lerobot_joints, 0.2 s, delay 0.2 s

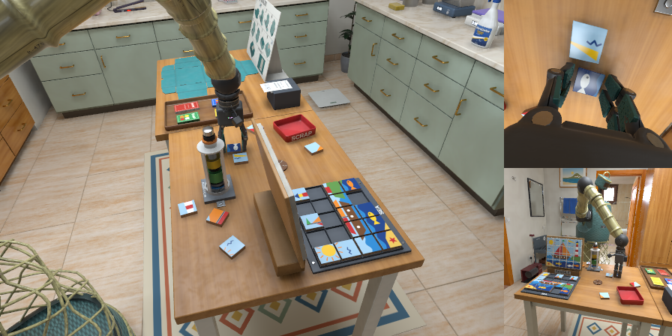R joints 118 17 22 91 -46 -39 -14, 810 -197 28, 0 0 -100, -75 66 0, 55. Torso joints 663. Base. Camera 238 -891 653, 53 57 -63, 70 -71 -6
{"j1.pos": 118.1, "j2.pos": 16.6, "j3.pos": 21.6, "j4.pos": 90.7, "j5.pos": -45.7, "j6.pos": -39.0, "j7.pos": -14.4, "grip.pos": 49, "t1.pos": 662.9, "forward.pos": 0.0, "left.pos": 0.0, "turn_left.pos": 0.0}

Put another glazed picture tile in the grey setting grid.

{"j1.pos": 117.6, "j2.pos": 16.5, "j3.pos": 21.5, "j4.pos": 90.4, "j5.pos": -45.8, "j6.pos": -38.7, "j7.pos": -14.4, "grip.pos": 27, "t1.pos": 662.9, "forward.pos": 0.1, "left.pos": 0.0, "turn_left.pos": 0.0}
